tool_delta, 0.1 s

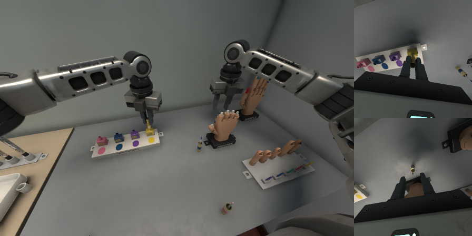R 186 292 415, 0 100 0, 100 0 7, 37. L -113 309 344, -1 100 0, 98 1 -18, 13. Base. Head -16 41. Camera 403, 0 65 76, 100 0 0

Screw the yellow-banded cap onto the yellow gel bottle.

R501500502500500500500 L501501508499500537512 B500500500 E500500
